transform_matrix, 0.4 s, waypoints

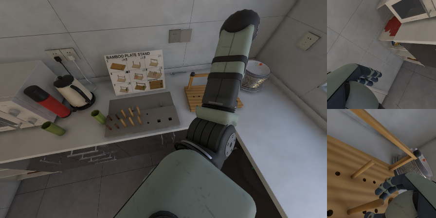R 143 -661 934, 0 0 -100, 14 -99 0, 32, tips 13 17 104, 20 62 105, 5 62 105, -8 34 55. L 411 454 1155, 0 0 -100, -82 -58 -1, 81, tips 13 10 103, 18 -89 104, 3 -89 105, -11 -90 102. Base. Head -48 56. Camera 100 -54 1501, 37 -41 -83, -74 -67 0
right matrix: 0.991 0.137 -0.003 0.143 0.137 -0.991 0.004 -0.661 -0.002 -0.004 -1.000 0.934; gripper: 0.032; thumb: 0.013 0.017 0.104; index: 0.020 0.062 0.105; middle: 0.005 0.062 0.105; ring: -0.008 0.034 0.055
left matrix: 0.578 -0.816 0.005 0.411 -0.816 -0.578 0.003 0.454 0.000 -0.006 -1.000 1.155; gripper: 0.081; thumb: 0.013 0.010 0.103; index: 0.018 -0.089 0.104; middle: 0.003 -0.089 0.105; ring: -0.011 -0.090 0.102
base: 0.000 0.000 0.000
head: -0.837 0.986

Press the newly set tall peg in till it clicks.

right matrix: 0.991 0.137 -0.003 0.143 0.137 -0.991 0.004 -0.661 -0.002 -0.004 -1.000 0.947; middle: 0.005 0.062 0.106
left matrix: 0.578 -0.816 0.005 0.411 -0.816 -0.578 0.003 0.455 0.000 -0.006 -1.000 1.155
head: -0.835 0.986
